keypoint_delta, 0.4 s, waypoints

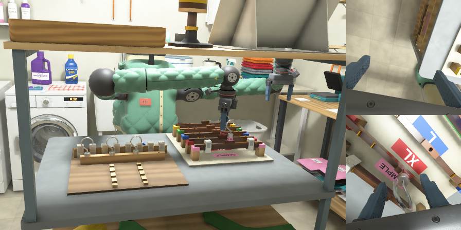R 236 370 1250, 0 100 0, 30 0 95, 57. L 541 292 1504, 0 100 0, -97 0 -26, 110. Base. Camera 500, 1 26 97, 100 -5 0

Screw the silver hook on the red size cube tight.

R500500500509499539489499462 L500500500 B500500500
